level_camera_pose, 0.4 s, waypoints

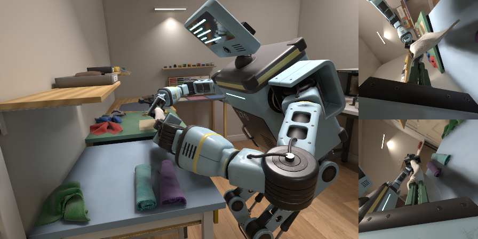R -114 221 996, 19 11 -98, -60 80 -3, 5. L -72 221 771, -20 11 97, -57 80 -20, 4. Base. Camera 1162, -1 25 97, 100 5 0
R472555499519511402440580497005 L482555443480511597443580480004 B500500500

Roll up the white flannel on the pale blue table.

R472555497519511402465594503000 L483555441480511597469594483000
